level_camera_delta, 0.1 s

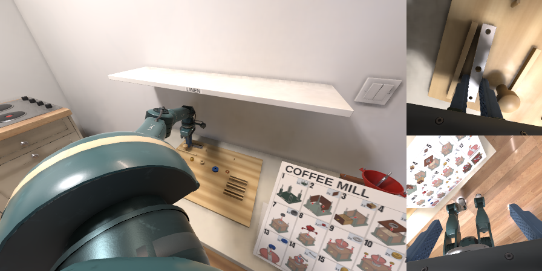R 382 139 -12, 0 100 0, 54 0 -84, 110. L -84 536 696, -1 100 0, -30 0 -95, 17. Base. Head 57 34. Camera 557, 0 56 83, 100 0 0

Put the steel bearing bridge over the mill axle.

R500500500 L500497499500500500483 B500500500
